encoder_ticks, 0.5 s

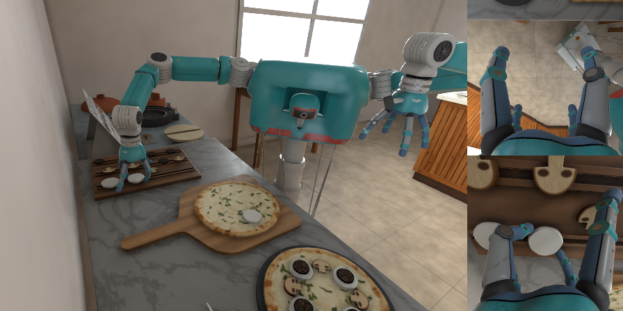R joints 65 80 -82 80 98 -68 -77, 466 -520 890, 0 0 -100, 0 100 0, 53, tips 0 -33 124, 94 0 111, 0 34 123, -92 0 112. L joints 98 63 -70 103 -71 97 -27, 435 216 1137, 0 0 -100, 0 -100 0, 126, tips 0 73 123, 73 0 123, 0 -73 123, -73 0 123. Torso joints 468. Base. Camera 1115 -53 1375, -87 -18 -46, -23 97 6
2789,2957,1110,2963,3169,1271,1168,53,0,-33,124,94,0,111,0,34,123,-92,0,112,3163,2761,1246,3218,1245,3157,1740,126,0,73,123,73,0,123,0,-73,123,-73,0,123,468,0,0,2048

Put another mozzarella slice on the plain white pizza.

2789,2958,1110,2963,3169,1271,1168,34,0,-26,122,91,0,112,0,26,122,-92,0,112,3163,2761,1246,3218,1245,3157,1740,126,0,73,123,73,0,123,0,-73,123,-73,0,123,468,0,0,2048
